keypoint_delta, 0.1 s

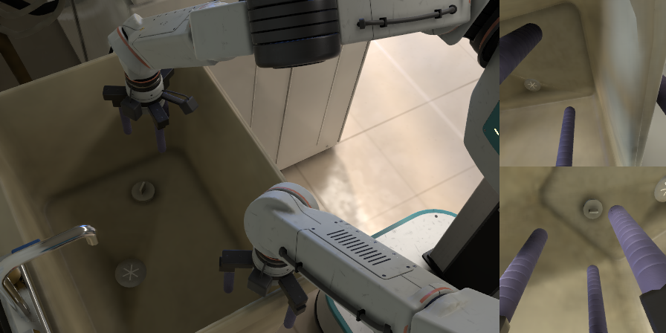R -147 991 732, 1 100 0, 49 0 -87, 80. L 82 949 380, 0 100 0, 49 0 -87, 116. Camera 1215, 5 83 55, 100 -5 0

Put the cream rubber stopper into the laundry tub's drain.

R490553494497499501497499501 L500500500
